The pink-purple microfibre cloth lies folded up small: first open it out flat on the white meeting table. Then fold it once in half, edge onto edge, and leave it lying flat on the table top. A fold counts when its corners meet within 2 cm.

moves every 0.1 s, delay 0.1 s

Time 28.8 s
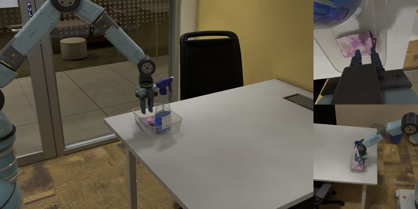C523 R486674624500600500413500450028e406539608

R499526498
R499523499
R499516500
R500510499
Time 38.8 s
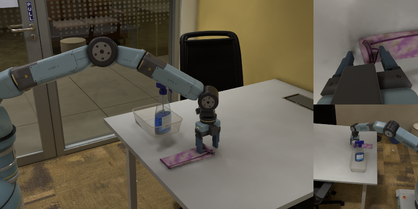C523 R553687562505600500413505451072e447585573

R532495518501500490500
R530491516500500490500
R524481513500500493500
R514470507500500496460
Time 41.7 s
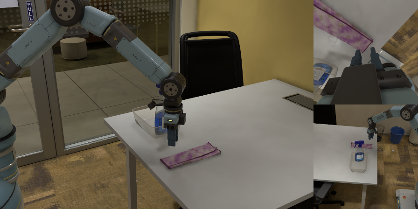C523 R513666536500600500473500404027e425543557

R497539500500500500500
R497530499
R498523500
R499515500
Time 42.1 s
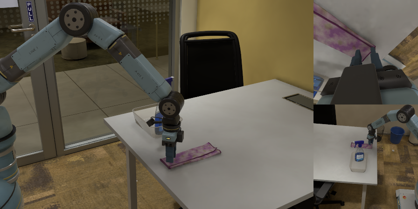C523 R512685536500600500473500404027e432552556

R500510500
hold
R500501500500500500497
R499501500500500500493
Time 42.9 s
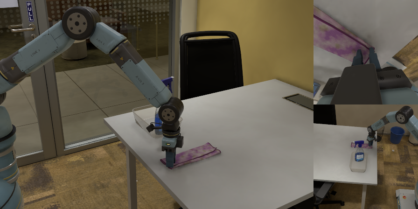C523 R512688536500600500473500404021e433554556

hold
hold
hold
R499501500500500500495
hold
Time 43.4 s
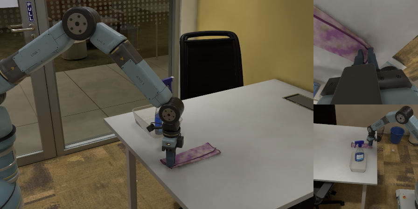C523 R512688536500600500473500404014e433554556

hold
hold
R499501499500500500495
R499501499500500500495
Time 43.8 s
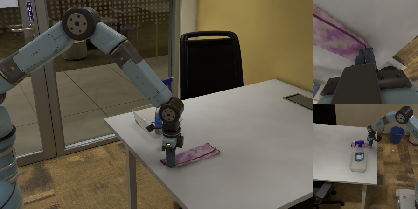C523 R512688536500600500473500404006e433554556

hold
hold
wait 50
R500496505500499500500
R501490510500498500500
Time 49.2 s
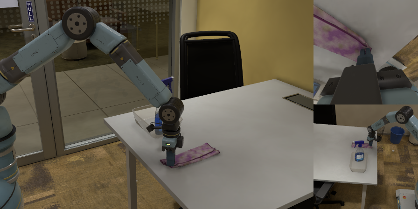C523 R512688536500600500474500403003e433553556

R502482516500496500500
R502477517500495500500
R501479516500495500500
R501486511
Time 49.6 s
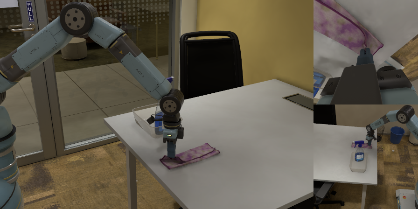C523 R513681543500600500480500402003e430549559

R501492506500498500500
hold
R499498500
hold
R500498501
R501496507500497500500
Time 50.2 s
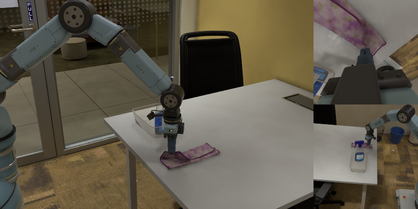C523 R513679545500600500482500402003e429548560

R503494516500494500500
R505492528500490500500
R505492536500486500500
R503495541500483500500
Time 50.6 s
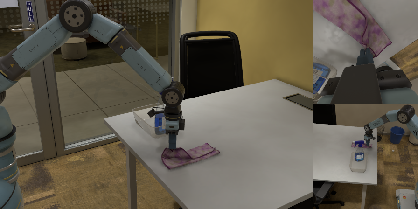C523 R515677551500600500490500401003e429548563

R498500539500483500500
R491502529500482500500
R486500516500482500500
R483498506500483500500
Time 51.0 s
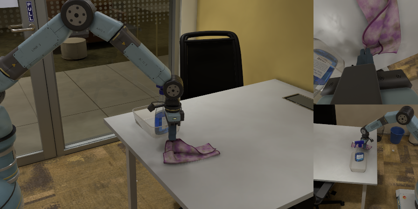C523 R513677568500600500519500402003e427546568

R480498501501483500500
R479498496501483500500
R480499494500483500500
R482501493500482500500
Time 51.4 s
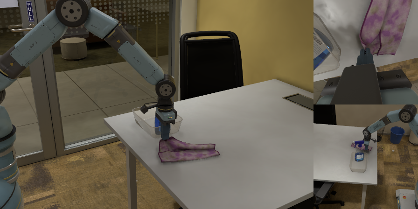C523 R506677568500600500540500408003e424543565

R484503493500482500500
R486504492500483500500
R486505493500483500500
R488507492500483500500
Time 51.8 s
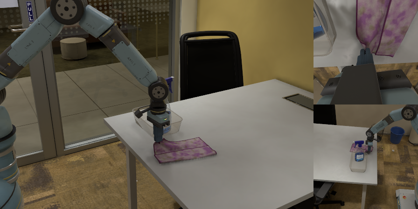C523 R498679565500600500565500424003e422539559

R490507493500483500500
R493506494500485500500
R495506495500486500500
R499507495500485500500
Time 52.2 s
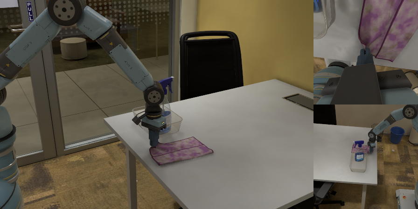C523 R495682562500600500581500441003e422540554

R502508493500484500500
R503507495500485500500
R503506496500487500525
R502503499500492500500
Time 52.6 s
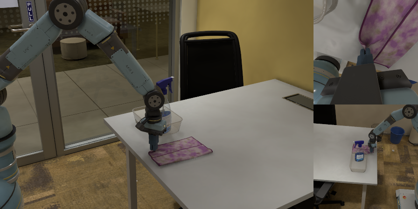C523 R495686560500600500591500458003e424542550

R501500499
hold
hold
hold
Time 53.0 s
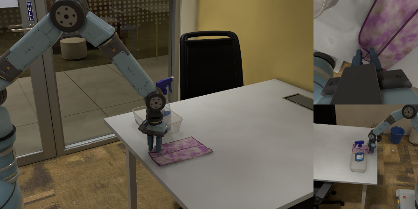C523 R496687559500600500594500465028e425543549

hold
hold
R499498500500500500528
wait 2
R500499499
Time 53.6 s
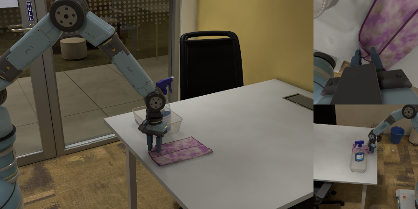C523 R496687560500600500593500465033e425543549

hold
hold
hold
hold
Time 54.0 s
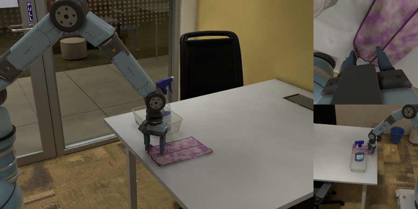C523 R496687559500600500593500465056e425543549

R497500501
R492504502
R483505505
R473502507
R468495509
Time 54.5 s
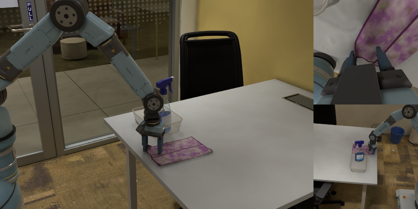C523 R493689560500600500593500464056e424543550

R469488509
R479475507500499500534
R494462503500498500500
R509459500500494500500
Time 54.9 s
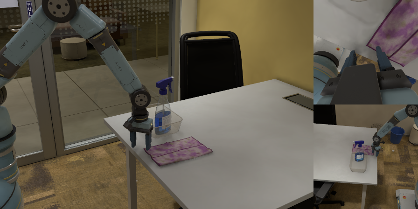C523 R481684564500600500594500465058e417535552

R521467499500488500500
R528476499500484501500
R532479499500483501500
R534480499500483500500
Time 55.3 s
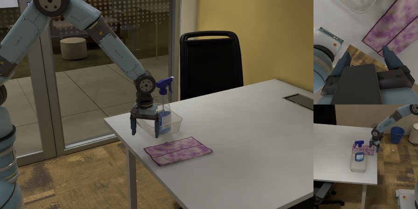C523 R490669564500600500599500483090e414532548

R535479499500483500500
R534479499500482500500
R534480499501482500500
R533480498501483499500
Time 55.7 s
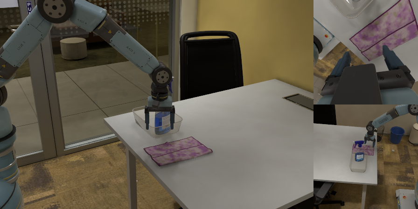C523 R503662564499600500600501506090e417535546

R532481499500484499500
R526483500500487499500
R519488499500491500500
R510492499500494500500
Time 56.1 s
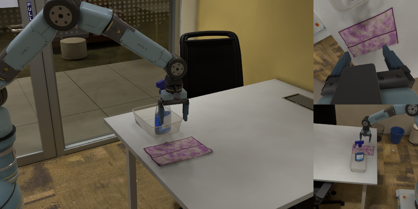C523 R517654563500600500595500530090e422541542

R504497499
hold
hold
R499498500
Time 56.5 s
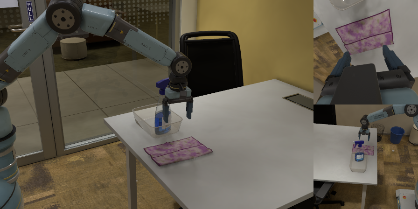C523 R519653563500600500594500533090e423542542

R499502502500500500495
R497510505500499500500
R495522509500497500500
R492533514500496499500
R490541518500495500500
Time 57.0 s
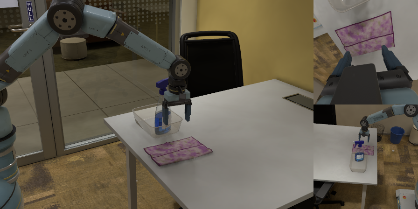C523 R518659566500600500593500536085e425545544

R490544519500495500500
R491543517500495500500
R492538514500496500500
R494531509500497500500
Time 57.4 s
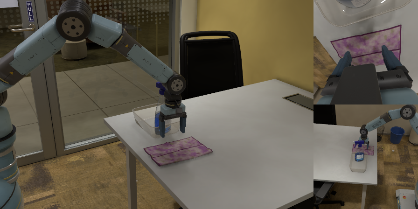C523 R514676573500600500591500542085e430550546

R497525504
R499519501
R499514500
R500507497500503499507
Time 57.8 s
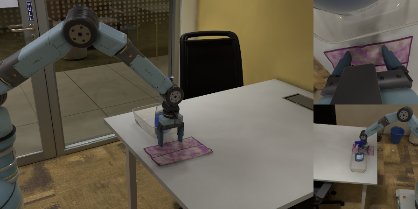C523 R513689575500600500590500544084e434556548

R501504494500507500500
R502504489500511500500
R502504486500515500500
R503504484500517500500
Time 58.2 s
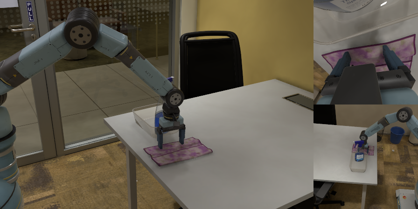C523 R514689574500600500593500536090e435556548

R503504484500518500500
R503504483500518500500
R503504484499518500500
R503504483499518500500
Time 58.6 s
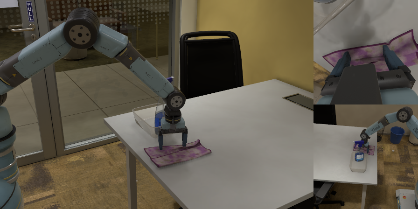C523 R515689568500600501599500511090e435556548

R502504484500517500500
R502504483500517500500
R503504484499518500500
R503504483499518500500
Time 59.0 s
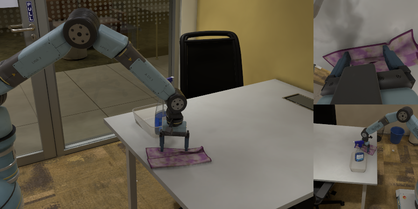C523 R517689562500600501599500486090e435557547

R503504483500518500500
R503504483500518500500
R503504484500518500500
R502504484499518500500
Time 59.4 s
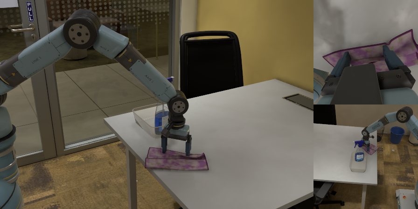C523 R518689555500600501592500461090e435557548

R502504483499518500500
R502504484500518500500
R502504484500518500500
R497504483500517500500
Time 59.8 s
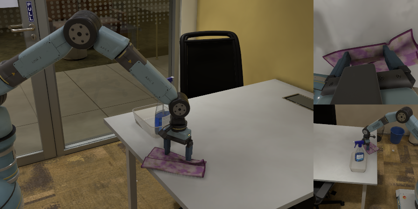C523 R520689549500600500579500439091e435558548

R488504481500515500500
R478504479499513501500
R470504479499511501500
R465504480500511500500
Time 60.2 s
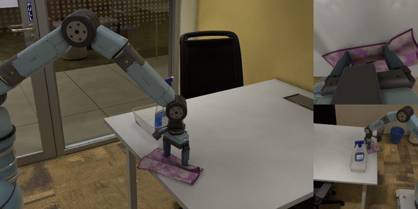C523 R516689542500600500564500423090e434555547

R463504479500511501500
R467504482500509501500
R474504486500506501500
R482504491500504501500
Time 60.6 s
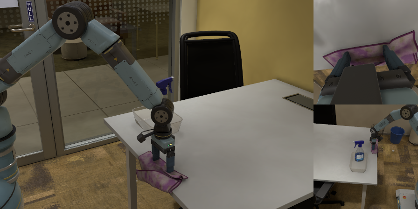C523 R503689534501600500552500415091e428548543

hold
hold
hold
hold
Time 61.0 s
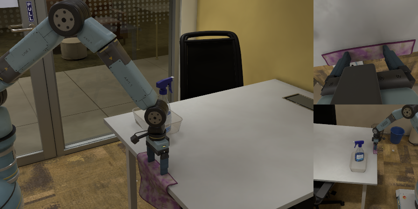C523 R499689532501600500550500413091e427546543

R505503504
R514503509
R526503516
R533502519500500500500
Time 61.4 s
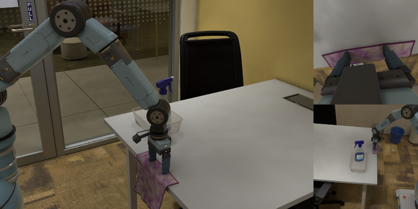C523 R502689534500600500549500413091e428548544

R537502521
R537502521
R537502521
R537502522
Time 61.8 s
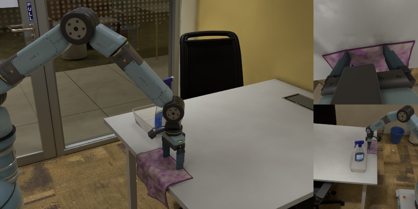C523 R516689542500600500549500413091e434556549

R538502521
R538502522
R537502521
R537502522
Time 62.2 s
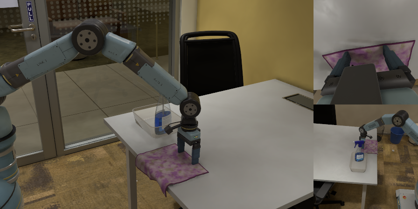C523 R532689551500600500549500413091e441567554

R537502522
R535499520
R525486514
R513470508500500499490
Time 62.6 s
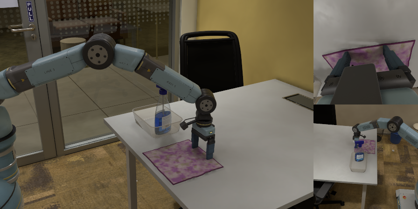C523 R547689559500600500549500413091e447582559

R497457498500500499460
R483455490500500500460
R472456484500500500460
R466460482500500500460
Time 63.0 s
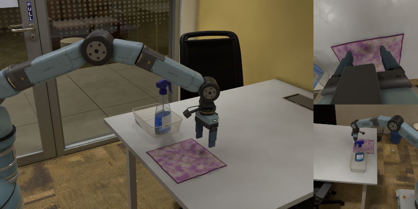C523 R547675560500600500549500413071e444574559

R464463480501500500468
R463464480
R463464479
R464464480
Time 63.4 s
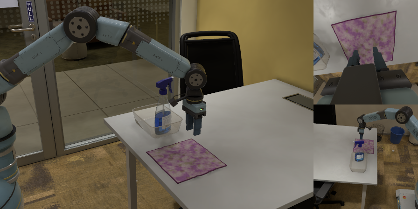C523 R533659551501600500549500413035e432552554

R466465480
R468467482
R475474487
R483483490
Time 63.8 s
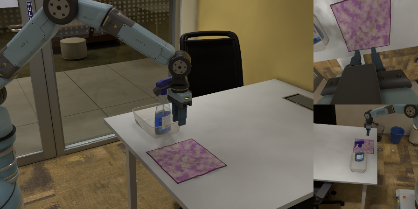C523 R518645543501600500550500413030e419536551

R491492495
hold
hold
R500498500
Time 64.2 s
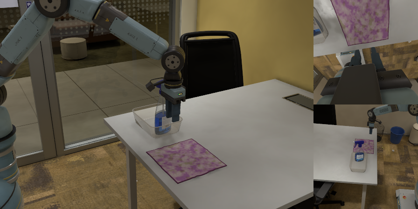C523 R514641541500600500549500413030e414532550

R500499500
R498503502500498500500
R495508504500495500500
R492515507500490500500
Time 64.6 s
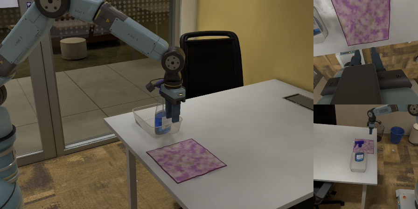C523 R513643542500600500552500415030e415532550

R489521510500487500500
R487525512500485500500
R486527512500484500500
R486528512500484500500
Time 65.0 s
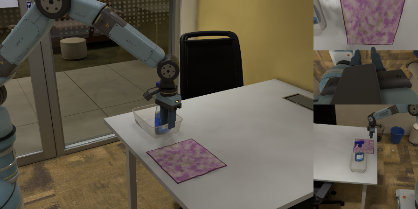C523 R509652545500600500567500426030e415533550

R486527513500484500500
R486527512500484500500
R486527512500484500500
R486527512500484500500
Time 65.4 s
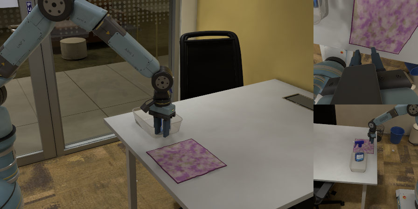C523 R503664551500600500583500444030e417534549

R486526512500484500500
R487526511500484500500
R488526511500485500500
R491525509500488500500
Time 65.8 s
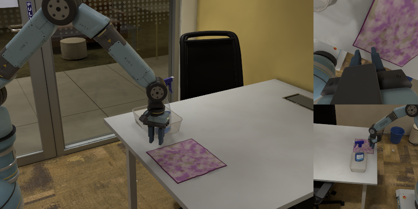C523 R497676556500600500594500465030e419537549

R494523506500493500500
R496520502500497500500
R498516501
R499512499
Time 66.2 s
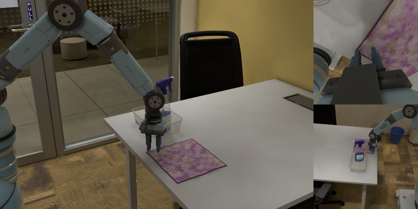C523 R495686558500600500597500474030e424542549

R500508500
R500503499
hold
R500501500500500500493
hold
